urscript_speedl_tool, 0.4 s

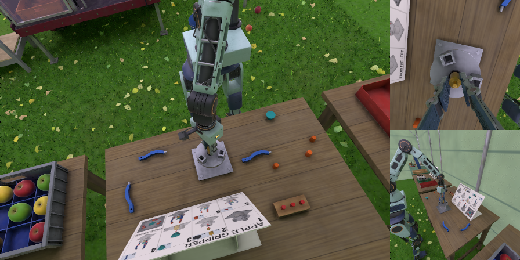R -32 737 343, 0 100 -1, -64 1 76, 23. Base. Camera 1725, -10 86 50, 99 12 0

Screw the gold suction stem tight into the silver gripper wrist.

speedl(in_tool([-0.002, -0.001, 0.000, 0.00, 0.01, 1.71]), a=5)
rq_move(255)
set_base([0.000, 0.000, 0.000])
